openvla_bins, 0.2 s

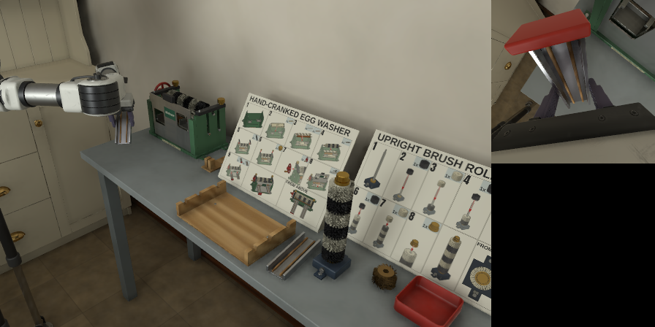R -450 -149 1554, 1 67 74, 100 -6 3, 55. Base. Camera 1529, 0 -87 -49

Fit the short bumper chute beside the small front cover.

132 127 131 125 96 83 94 128 128 128
